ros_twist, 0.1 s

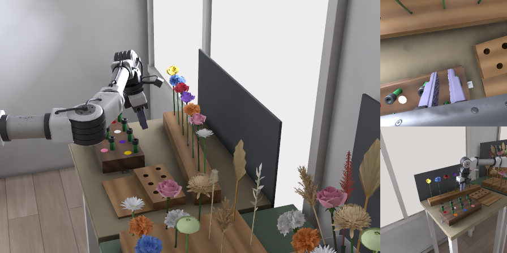R 757 303 135, 22 2 -98, 16 -99 2, 17. Camera 679 -1294 927, 13 88 -45, 99 -14 1

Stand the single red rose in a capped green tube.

twist: {linear: {x: 0.046, y: 0.041, z: 0.019}, angular: {x: 0.07, y: -0.37, z: -0.06}}
gripper: {position: 0.017}
